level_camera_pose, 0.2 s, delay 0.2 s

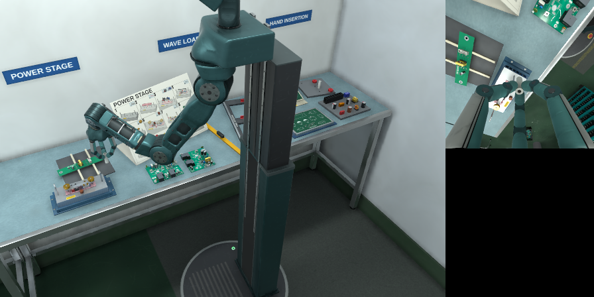R -477 967 1180, 0 100 0, 46 0 -89, 8, tips 0 -13 152, 10 6 152, -11 6 152. Base. Camera 1145, 0 62 78, 100 1 0
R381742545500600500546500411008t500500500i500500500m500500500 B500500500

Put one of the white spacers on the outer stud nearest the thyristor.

R381742545500600500546500411000t500509495i491492494m509492494 B531500496
